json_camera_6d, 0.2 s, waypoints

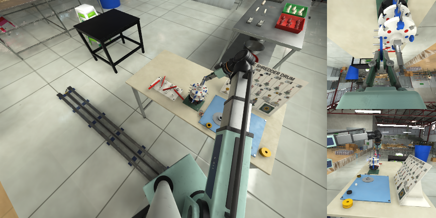R 298 -209 738, -43 15 89, -59 71 -40, 7. Base. Camera 783, 0 -49 -87
{"arm": {"position": [0.298, -0.209, 0.738], "rotation": [0.687, 0.694, 0.216, -0.587, 0.705, -0.398], "gripper": 0.007}, "base": [0.000, 0.000, 0.000]}

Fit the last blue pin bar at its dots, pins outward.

{"arm": {"position": [0.298, -0.197, 0.761], "rotation": [0.688, 0.693, 0.215, -0.587, 0.706, -0.397], "gripper": 0.000}, "base": [0.000, 0.000, 0.000]}
